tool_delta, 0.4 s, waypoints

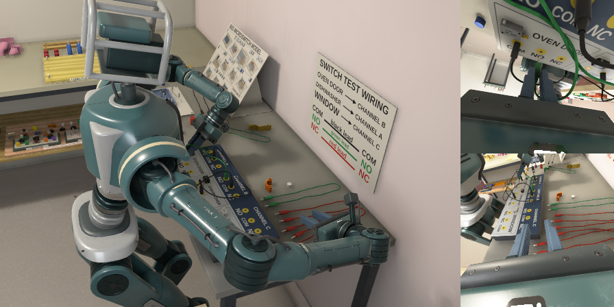R 225 758 822, -48 36 80, 86 0 51, 27. L -116 837 1223, -61 71 -34, 50 1 -86, 11. Base. Camera 1750, 2 57 82, 100 -3 0

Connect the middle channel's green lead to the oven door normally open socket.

R500500500 L508501508500500500490 B500500500
